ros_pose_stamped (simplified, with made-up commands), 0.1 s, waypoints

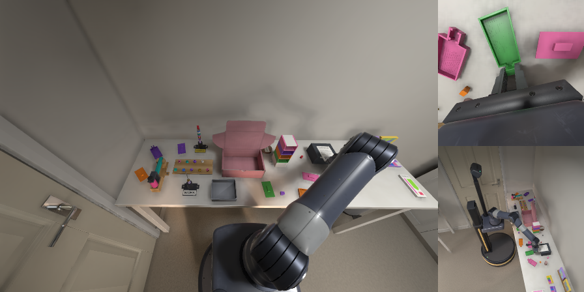R 458 -478 32, 0 0 -100, -5 100 0, 19. Base. Head 0 49. Camera 17 154 752, 66 0 -75, 0 -100 0
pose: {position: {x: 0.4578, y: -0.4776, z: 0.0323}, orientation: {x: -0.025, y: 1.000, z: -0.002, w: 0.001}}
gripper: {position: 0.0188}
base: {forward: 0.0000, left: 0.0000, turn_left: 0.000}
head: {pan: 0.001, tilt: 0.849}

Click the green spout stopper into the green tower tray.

pose: {position: {x: 0.4565, y: -0.4762, z: 0.0167}, orientation: {x: -0.027, y: 1.000, z: -0.001, w: 0.000}}
gripper: {position: 0.0000}
base: {forward: 0.0000, left: -0.0001, turn_left: 0.000}
head: {pan: 0.004, tilt: 0.850}
